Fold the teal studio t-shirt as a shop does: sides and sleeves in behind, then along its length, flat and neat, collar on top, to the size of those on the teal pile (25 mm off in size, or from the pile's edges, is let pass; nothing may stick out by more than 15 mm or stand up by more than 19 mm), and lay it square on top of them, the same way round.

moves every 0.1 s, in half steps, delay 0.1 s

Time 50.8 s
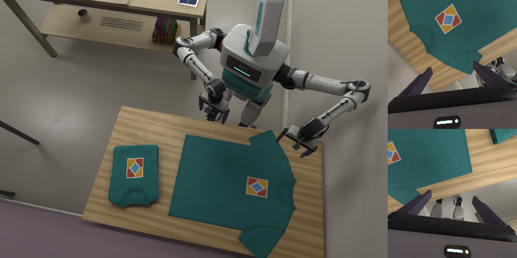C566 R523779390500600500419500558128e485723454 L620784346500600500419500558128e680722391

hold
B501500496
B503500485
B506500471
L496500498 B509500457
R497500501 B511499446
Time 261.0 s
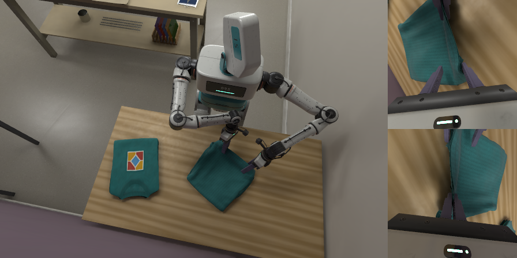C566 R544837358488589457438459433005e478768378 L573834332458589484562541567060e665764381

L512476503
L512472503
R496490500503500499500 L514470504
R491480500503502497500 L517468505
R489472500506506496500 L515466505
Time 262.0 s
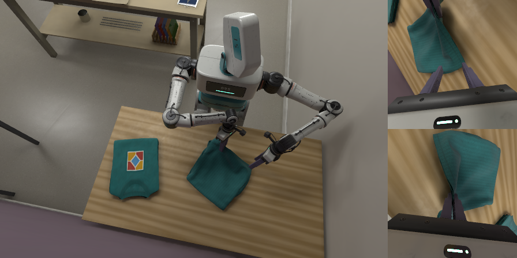C566 R538826358491593465432468434005e470764379 L581818335459590485560539570060e670760388

R472452499511510494500 L510478513508480497500
R468450499513510495500 L510478513508480497500
R466450498512510492500e462472512 L510478513509480495500e502496501
R462450497512510492500e456456516 L510478513509480495500e494488498
R460452496510510491500e459454519 L509480515509480495500
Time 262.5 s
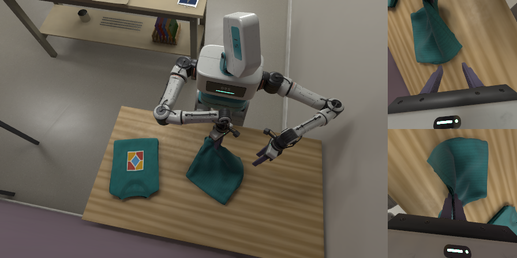C566 R530812357495597476425480437005e461758381 L584812339465593484546531583060e670758389

R459452493506512492500 L509480515509480495500
R454454491502512494500 L506482516511480496500
R451454492502512496500 L504484515511480496500
R449456491502514494500 L504484515509480495500
R448456490502514494500e455466533 L504486515509480495500
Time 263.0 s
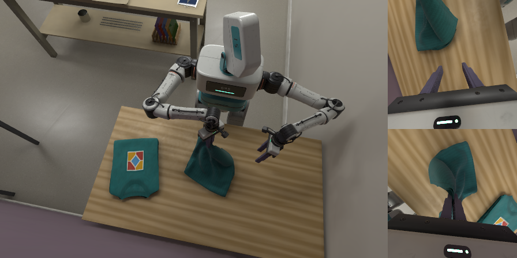C566 R517799355498598480417488445005e449750387 L586807343472595486530522593060e669756388

R446458490501512494500e458460536 L503488514509482495500
R446460488500512496500 L500488515508482497500
R446464488500512496500 L498490514508482497500
R448466490502510496500 L498492514507484494500
R448470490502510496500 L495494515506484496500
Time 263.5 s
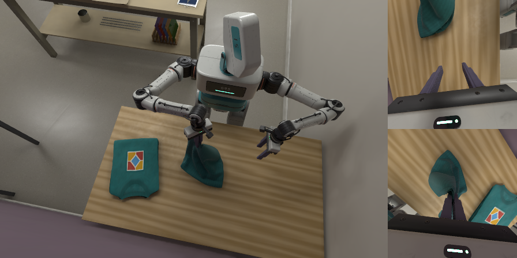C566 R502788352502598481411493455005e438744396 L586803347478597489513514598060e668754385

R450472489500510496500 L495494515506484496500
R452474490500510496500 L496496514506486496500
R454478491502510496500 L495498511505488498500
R458482491502508496500 L495498511505488498500
R463484490499506497500 L495498511505490498500
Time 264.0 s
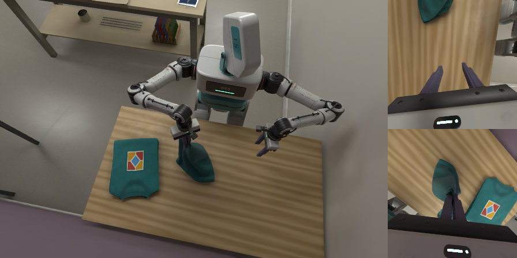C566 R489781349504598482407497463005e431744403 L585802351483598492500508600060e665752382

R466488492499506497500 L493500510505492498500
R472490494501506498500 L494500508505492498500
R484494497 L498500506503494499500
L499500502
R500498500
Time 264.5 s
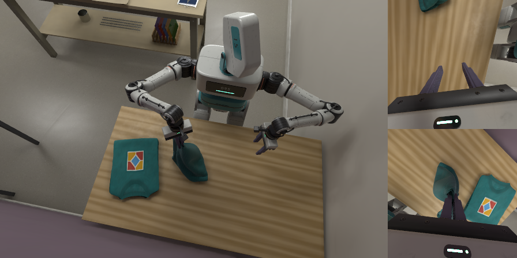C566 R482779348505598482406499466005e428744406 L584802353485599494493505600060e663751380

hold
hold
hold
hold
hold
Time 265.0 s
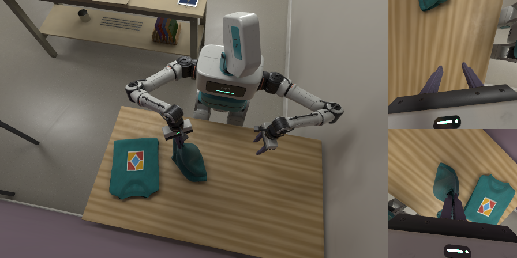C566 R482779347505598482406499466005e428744406 L584802353485599494493505600060e663751380

hold
hold
hold
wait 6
L491500500500502504500
L484500502500504509500
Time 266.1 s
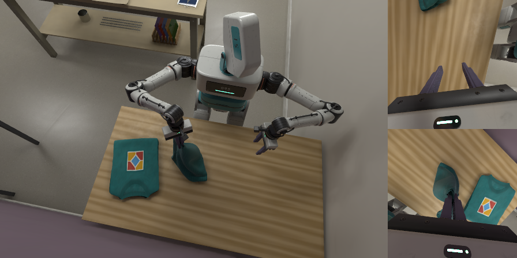C566 R482779347505598482406499466005e428744406 L584802353485599494493505600060e663751380

L480500502499506513500
L475500502500506515500
L471500501501508518500
L469498502500508520500
L466498503499508522500e508504512
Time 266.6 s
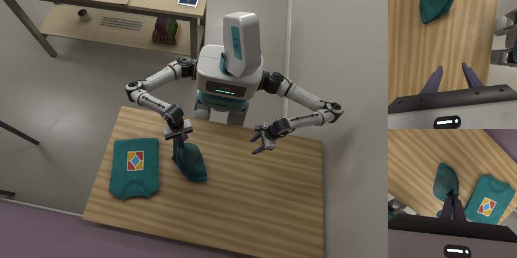C566 R482779347505598482406499466005e428744406 L577802353472596496498504600060e665753381

L462498503499510522500e510504511
L460498502499510523500
L459498504500510526500
L456496505500512526500
L457496503500512526500
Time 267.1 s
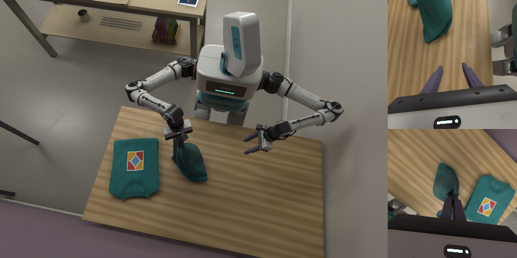C566 R482779347505598482406499466005e428744406 L568802354454589498505505600060e667756384

L457496503501512529500
L457496503501512529500
L456496505500510526500
L458496506500510526500
L461496505500510524500
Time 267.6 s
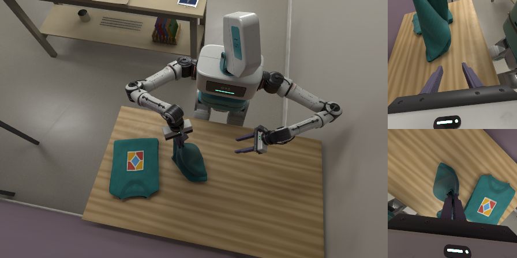C566 R482779347505598482406499466005e428744406 L554800355432573505516508598060e668760385

L463496504499510523500
L466496503499510522500
L470496504500508520500
L474496504501508518500
L477496503499508517500e496508494
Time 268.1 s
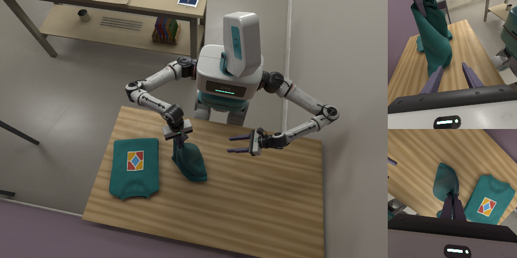C566 R482779347505598482406499466005e428744406 L545799356418557512523512596060e666764383

L480496502498506514500
L484498502500504511500
L490500502
L497500501
hold
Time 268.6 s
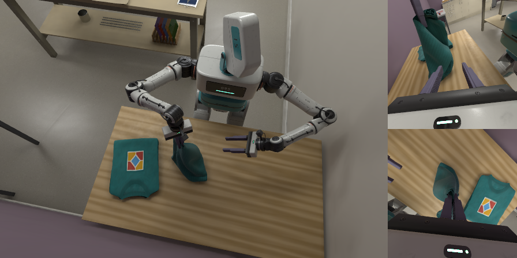C566 R482779347505598482406499466005e428744406 L540799357413547517526515595060e664767381

hold
R503498499501506498500e501488503 L503496497502498501500
R508496497502512496500e503480503 L507492494
R511492496502516496500 L509490493501498503500
R511492496502518496500 L509488493501498503497
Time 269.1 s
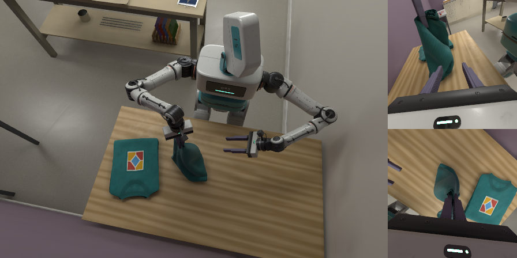C566 R483778347505598482404500472005e428741406 L541797356413546516525515596060e665766381

R511492496502520496500 L510488491503496503500
R512492497502522494500 L511486490505496504500
R515490496504526495500 L515486487505496504500
R517488492504528495500 L515484487503496503500
R517488492504528495500 L515482487503494503500
